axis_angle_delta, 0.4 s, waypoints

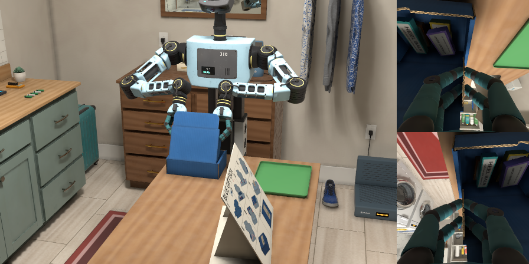R 485 -104 1019, 58 -1 -81, 3 100 2, 0, tips 19 -5 130, 19 7 130, -19 7 131, -19 -5 131. L 485 102 1020, 58 2 -81, -6 100 -2, 0, tips 19 7 129, 19 -5 130, -19 -5 130, -19 7 130. Base. Camera 2502 574 1842, -90 -25 -36, -27 96 -1

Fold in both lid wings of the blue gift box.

right position: -2.3 0.0 -3.2; rotation: 0.03 -1.00 -0.01 18.5; thumb: 0.0 2.8 -2.2; index: 0.0 -4.1 -3.7; middle: 0.0 -4.4 -4.2; ring: 0.0 4.2 -3.9
left position: -2.3 -0.1 -3.1; rotation: 0.01 -1.00 0.01 18.5; thumb: 0.0 -2.9 -2.0; index: 0.0 4.1 -3.8; middle: 0.0 4.2 -3.9; ring: 0.0 -4.0 -3.7
base: 0.0 0.0 0.0
